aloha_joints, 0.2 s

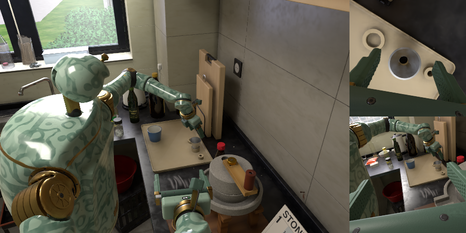R joints 41 48 -16 121 -70 78 -71, 387 -121 363, -15 99 -7, 99 15 -1, 110. L joints 97 83 -103 112 -141 79 48, 467 481 117, 31 21 -92, 55 -83 0, 76. Torso joints 279. Base. Camera 400 -670 863, -3 87 -49, 100 2 -3
[1.695, 1.454, -1.806, 1.957, -2.457, 1.372, 0.845, 0.70, 0.707, 0.831, -0.280, 2.111, -1.216, 1.370, -1.235, 1.00, 0.279, 0.000, 0.000, 0.000]

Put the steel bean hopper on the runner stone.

[1.671, 1.451, -1.815, 1.964, -2.472, 1.344, 0.879, 0.70, 0.708, 0.830, -0.281, 2.111, -1.216, 1.370, -1.234, 1.00, 0.279, 0.000, 0.000, 0.000]
